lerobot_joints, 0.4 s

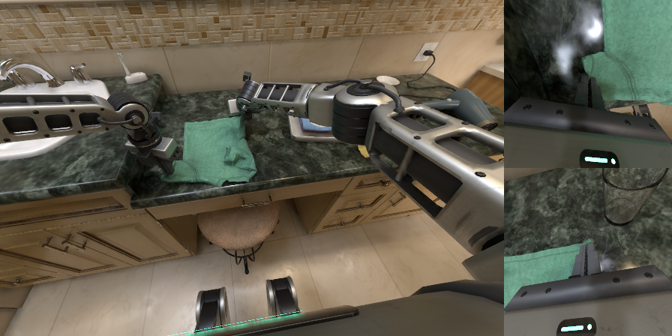R joints 82 4 -104 42 -120 38 51, 723 -52 42, 71 10 -70, 14 -99 0, 2. L joints 95 40 -113 93 -89 67 33, 485 194 20, 6 -2 -100, -35 -94 0, 3. Torso joints 316. Base. Head -8 50. Camera 116 -11 429, 64 -9 -77, -14 -99 0
{"right_j1.pos": 81.5, "right_j2.pos": 4.4, "right_j3.pos": -103.7, "right_j4.pos": 41.8, "right_j5.pos": -119.8, "right_j6.pos": 38.2, "right_j7.pos": 50.5, "right_grip.pos": 2, "left_j1.pos": 95.0, "left_j2.pos": 40.0, "left_j3.pos": -113.4, "left_j4.pos": 93.3, "left_j5.pos": -89.4, "left_j6.pos": 66.5, "left_j7.pos": 32.5, "left_grip.pos": 3, "t1.pos": 315.8, "forward.pos": 0.0, "left.pos": 0.0, "turn_left.pos": 0.0, "pan.pos": -8.0, "tilt.pos": 50.0}

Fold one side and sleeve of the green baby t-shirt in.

{"right_j1.pos": 83.5, "right_j2.pos": 3.3, "right_j3.pos": -106.6, "right_j4.pos": 43.8, "right_j5.pos": -120.8, "right_j6.pos": 36.3, "right_j7.pos": 53.8, "right_grip.pos": 0, "left_j1.pos": 95.1, "left_j2.pos": 40.0, "left_j3.pos": -113.4, "left_j4.pos": 93.3, "left_j5.pos": -89.4, "left_j6.pos": 66.6, "left_j7.pos": 32.5, "left_grip.pos": 1, "t1.pos": 315.3, "forward.pos": 0.0, "left.pos": -0.1, "turn_left.pos": 0.0, "pan.pos": -8.0, "tilt.pos": 50.1}
